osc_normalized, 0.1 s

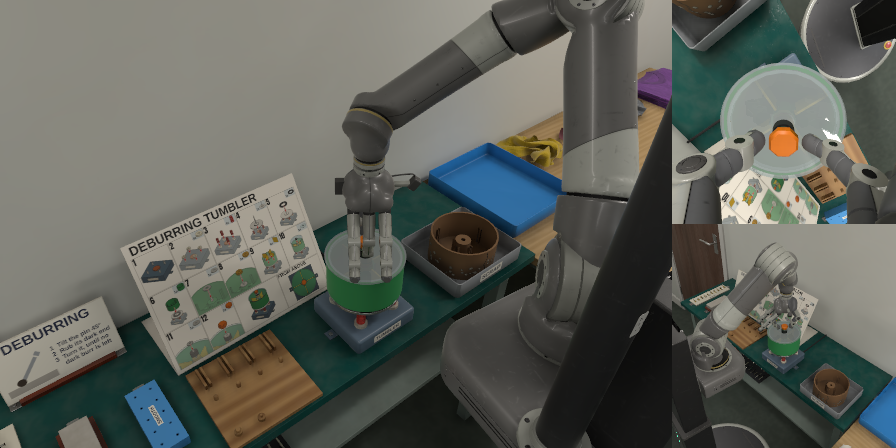R 490 88 1043, 0 0 -100, -88 47 0, 42, tips 0 -34 176, 30 124 157, 0 31 178, -30 124 157. Base. Camera -245 574 1812, 67 -38 -64, -49 -87 -1

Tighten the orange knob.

[0.000, 0.000, 0.000, 0.000, 0.000, 0.000, 0.45, 0.000, 0.000, 0.000, 0.000, 0.000, 0.000, 0.000, 0.000, 0.000, 0.000, 0.000, 0.000, 0.000, 0.000, 0.000]
